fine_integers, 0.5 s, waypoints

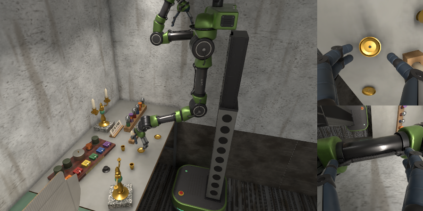R 270 -208 1615, 0 0 -100, 100 0 0, 126, tips 0 -75 146, 12 74 147, -12 74 147. L 447 283 860, 0 0 -100, 91 -42 0, 67, tips 0 43 145, 12 -42 146, -12 -42 146. Base. Camera -22 1383 1854, 25 -83 -49, -96 -28 -1
26957,-20818,161469,-22206,-22206,30,12610,0,-7484,14559,1151,7362,14675,-1152,7362,14674,44651,28320,85977,-26464,-16853,34,6731,0,4288,14531,1152,-4154,14646,-1151,-4153,14623,0,0,0

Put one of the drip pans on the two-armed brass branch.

26915,-20822,161473,-22202,-22202,15,12610,0,-7483,14560,1152,7360,14675,-1152,7360,14675,44593,28035,81443,-26554,-16694,96,6781,0,4275,14529,1152,-4236,14636,-1152,-4187,14625,-10,-6,5
